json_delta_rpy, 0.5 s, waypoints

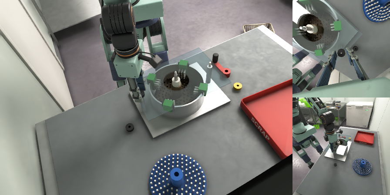R 544 19 990, -1 0 -100, 95 -31 -1, 38. Base. Camera 1020 76 1578, -60 -5 -80, 11 98 -14

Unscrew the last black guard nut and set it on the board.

{"arm": {"position": {"x": -0.6, "y": -0.2, "z": 0.2}, "rotation": {"roll": -0.2, "pitch": -0.1, "yaw": -30.9}, "grip": 0.14}, "base": {"forward": 0.0, "left": -0.1, "turn_left": 0.0}}
